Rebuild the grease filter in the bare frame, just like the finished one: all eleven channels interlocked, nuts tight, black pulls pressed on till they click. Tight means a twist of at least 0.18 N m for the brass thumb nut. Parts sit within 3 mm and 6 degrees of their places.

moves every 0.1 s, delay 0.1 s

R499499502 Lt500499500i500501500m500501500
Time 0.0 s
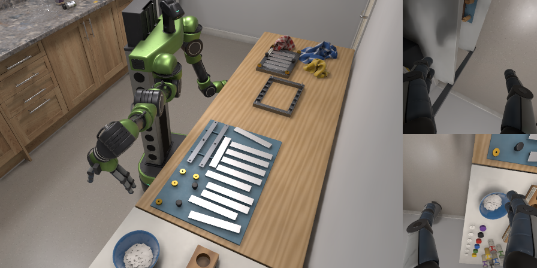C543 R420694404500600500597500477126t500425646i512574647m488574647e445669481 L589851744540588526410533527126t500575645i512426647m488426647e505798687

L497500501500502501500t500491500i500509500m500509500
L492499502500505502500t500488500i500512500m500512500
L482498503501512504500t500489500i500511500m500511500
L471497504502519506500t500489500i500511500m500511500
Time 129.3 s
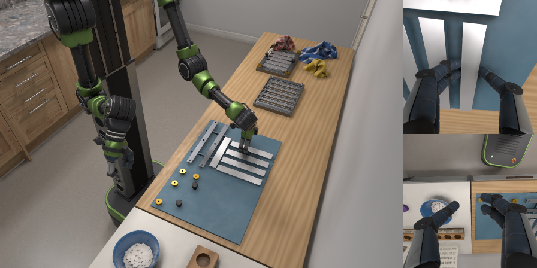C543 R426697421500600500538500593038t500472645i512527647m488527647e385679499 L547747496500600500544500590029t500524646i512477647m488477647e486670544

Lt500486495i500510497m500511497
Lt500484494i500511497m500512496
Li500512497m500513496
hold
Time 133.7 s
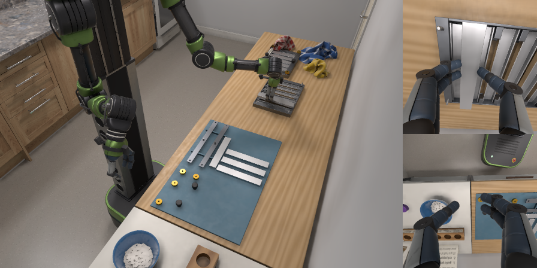C543 R426697421500600500538500593038t500472645i512527647m488527647e385679499 L590741584500600500546500589026t500522645i512478646m488478646e497672575

L498505499497500494500
L498507499497500494500
L498506500
L498504501
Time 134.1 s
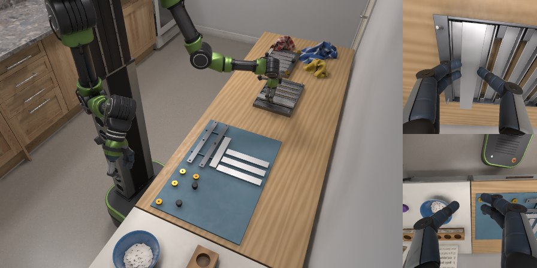C543 R426697421500600500538500593038t500472645i512527647m488527647e385679499 L590742584505600497546500589026t500522645i512478646m488478646e494673575

L497502501
L497502501500500501500
L498503501501500502500
L499504500502500503500
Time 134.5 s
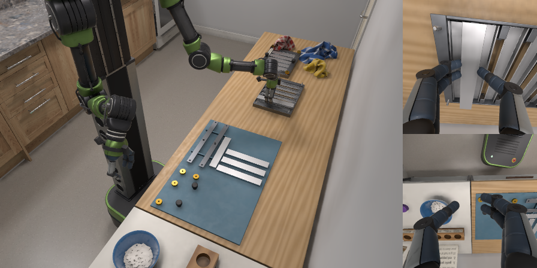C543 R426697421500600500538500593038t500472645i512527647m488527647e385679499 L590744584507600496546500589026t500522645i512478646m488478646e493673576

L499505500502500503500
L499505500
L499505500
L499504500t500490497i500510497m500510497
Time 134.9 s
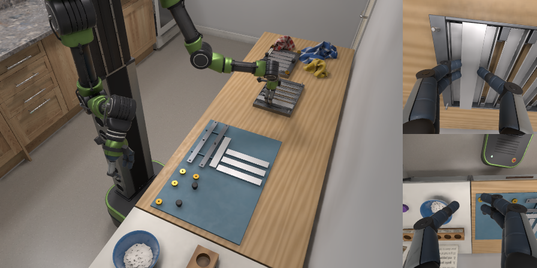C543 R426697421500600500538500593038t500472645i512527647m488527647e385679499 L590745584504600498546500589026t500522645i512478646m488478646e495672575

Lt500497499i500503499m500504499
Lt500501500i500499500m500499500
Lt500502500i500498500m500498500
Lt500502500i500497500m500497500
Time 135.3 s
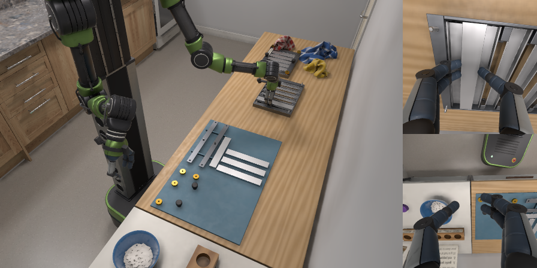C543 R426697421500600500538500593038t500472645i512527647m488527647e385679499 L590746584503600498546500589029t500523645i512477646m488477647e496672575

hold
Li500499500
hold
Lt500501500
Lt500502500
Li500499500
hold
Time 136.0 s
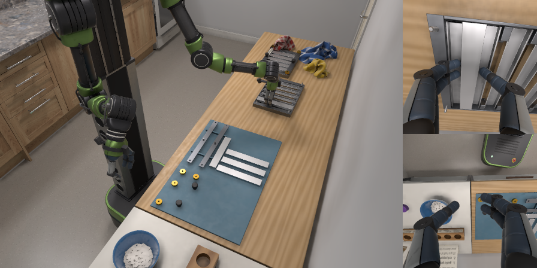C543 R426697421500600500538500593038t500472645i512527647m488527647e385679499 L590746584503600498546500589035t500527645i512475646m488474647e496672575

hold
L499498500
L499495500
L499490499
L498484498t500502500i500499500m500498500
L495476492t500502501
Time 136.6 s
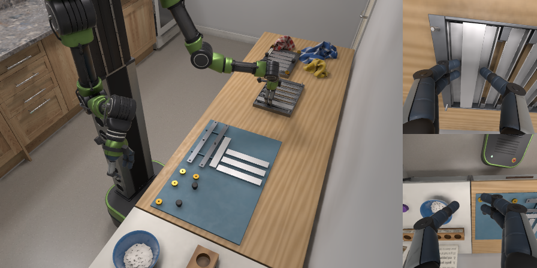C543 R426697421500600500538500593038t500472645i512527647m488527647e385679499 L590745584503600498546500589036t500527645i512474646m488474647e495672575

L491471484
L484468470500500501500
L478468457
L472471445
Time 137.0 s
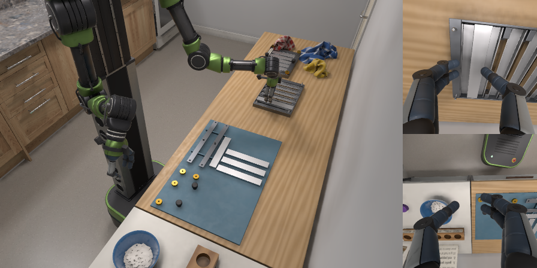C543 R426697421500600500538500593038t500472645i512527647m488527647e385679499 L587737578503600498546500589039t500529646i512473646m488473647e492674574

L468475438
L465482433500499501500
L465487431
L464492430
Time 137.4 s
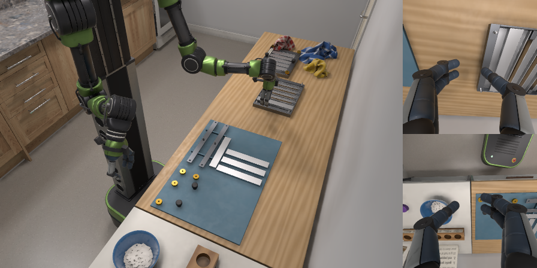C543 R426697421500600500538500593038t500472645i512527647m488527647e385679499 L578729559503600498546500589039t500529646i512473646m488473647e486676570

L464495429500499501500
L464497429
L464498429
L464499429500500501500
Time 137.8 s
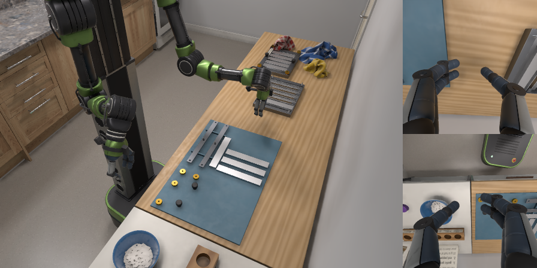C543 R426697421500600500538500593038t500472645i512527647m488527647e385679499 L567728537502600499545500589039t500529646i512473646m488473647e483676565

L464500429
L464502429500499502500
L464505430
L464507430
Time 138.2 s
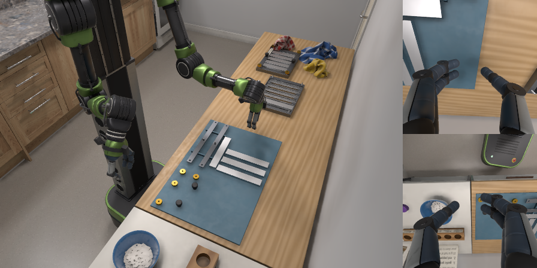C543 R426697421500600500538500593038t500472645i512527647m488527647e385679499 L556728515502600500545500589039t500529646i512473646m488473647e482675557

L465511431
L467515436500500501500
L471518444
L477519457
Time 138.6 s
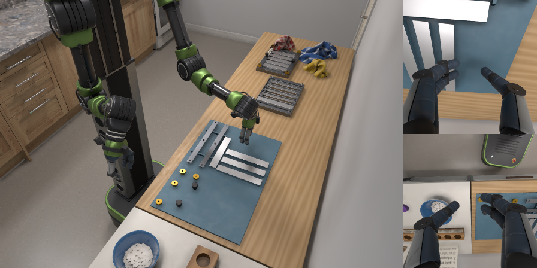C543 R426697421500600500538500593038t500472645i512527647m488527647e385679499 L546732493501600500544500590039t500529646i512473646m488473647e484671547

L484519470
L490516483
L495513493
hold
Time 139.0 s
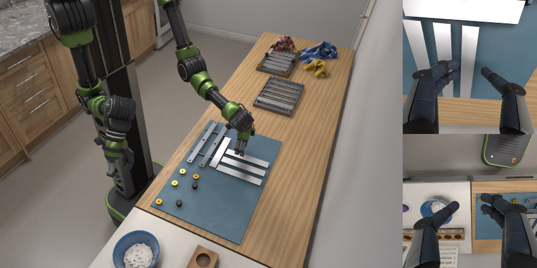C543 R426697420500600500538500593038t500472645i512527647m488527647e385679499 L541738484500600500544500590039t500529646i512473646m488473647e485667538

hold
hold
hold
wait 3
L500500502
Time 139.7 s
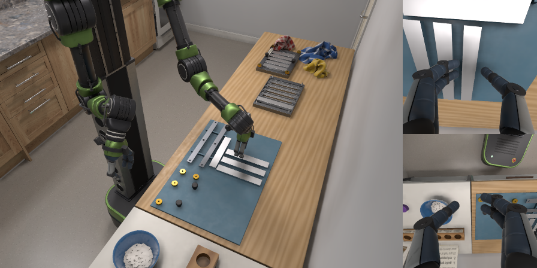C543 R426697421500600500538500593038t500472645i512527647m488527647e385679499 L541739483500600500544500590039t500529646i512473646m488473647e485667538

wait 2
L500503502
L500507502500499500500
L501512503
L501515503
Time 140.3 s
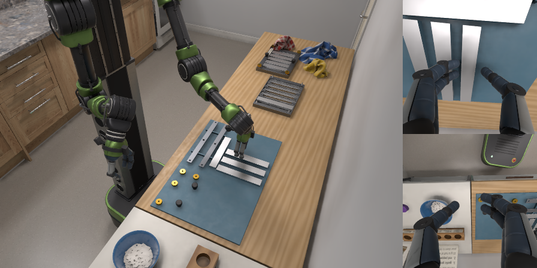C543 R426697421500600500538500593038t500472645i512527647m488527647e385679499 L541741484500600500544500590039t500529646i512473646m488473647e485667538

L501514503
L500510502
L500506502
L500503503500500500500
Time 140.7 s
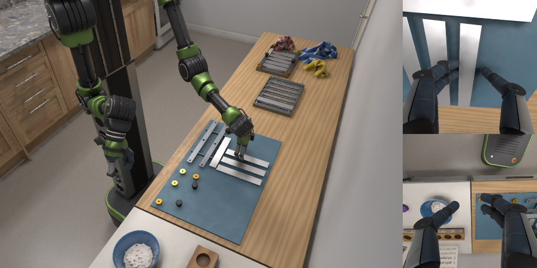C543 R426697420500600500538500593038t500472645i512527647m488527647e385679499 L541745484500600500543500590039t500529646i512473646m488473647e486666537

L501501503
hold
L500500501
L499501499
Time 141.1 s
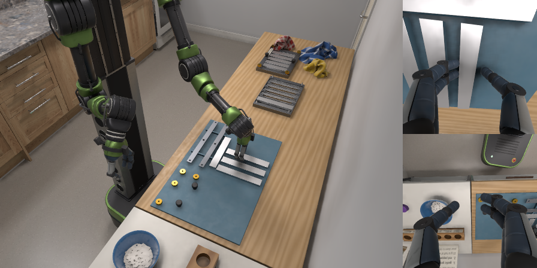C543 R426697421500600500538500593038t500472645i512527647m488527647e385679499 L542746485500600500543500590039t500529646i512473646m488472647e486666537

L498503498
L498504498
L498504500
L499503500
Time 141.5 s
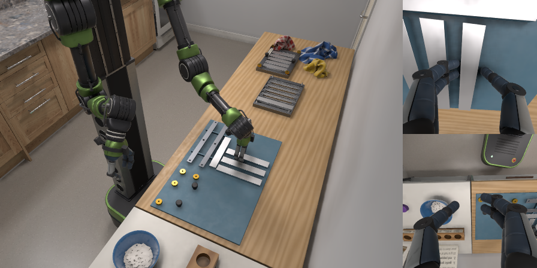C543 R426697421500600500538500593038t500472645i512527647m488527647e385679499 L541747484500600500543500590039t500529646i512473646m488472647e486665536

L499502501
hold
hold
Lt500495499i500504500m500504500
Lt500494500m500505500
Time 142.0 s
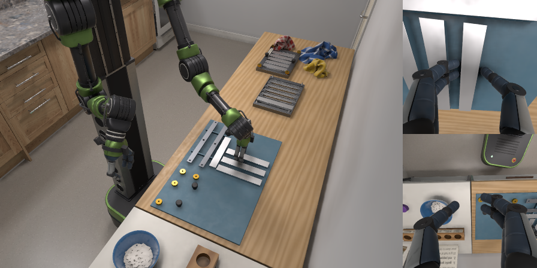C543 R426697421500600500538500593038t500472645i512527647m488527647e385679499 L541747484500600500543500590039t500529646i512473646m488473647e487665536

Li500504500
Lt500495500i500504500m500505500
Lt500495500i500504500m500505500
Lt500499500i500501500m500501500
Lt500494498i500504499m500505499
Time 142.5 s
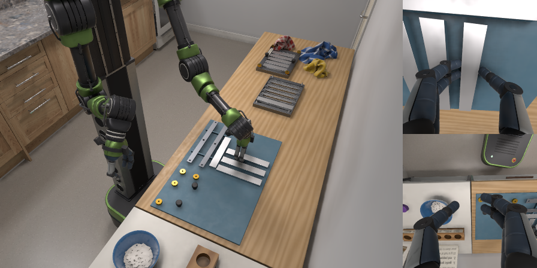C543 R426697421500600500538500593038t500472645i512527647m488527647e385679499 L541747484500600500543500590029t500524646i512477647m488477647e487665536

Lt500488495i500508497m500509497
Lt500483493i500512496m500513496
Lt500484494
Li500512496m500513496
Li500513496
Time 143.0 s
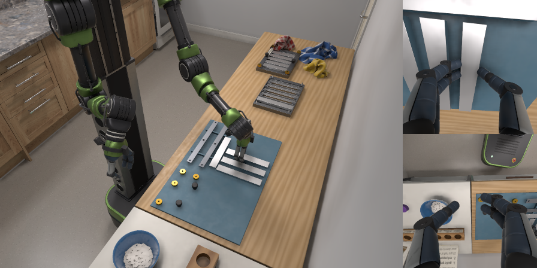C543 R426697420500600500538500593038t500472645i512527647m488527647e385679499 L541747484500600500544500590026t500521644i512478646m488478646e487665536

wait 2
L500499502
L500497502
L500491502
L500484503
L503476509
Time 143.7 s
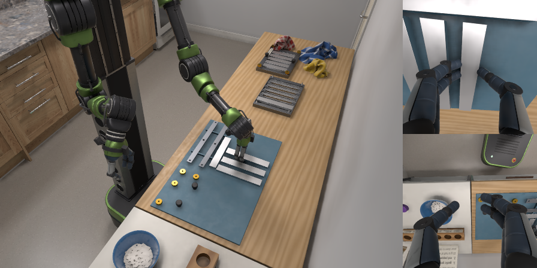C543 R426697420500600500538500593038t500472645i512527647m488527647e385679499 L541746484500600500543500590026t500521644i512478646m488478646e487665536

L507470518499500500500
L514467531498500501500
L520467544
L527470556497500502500
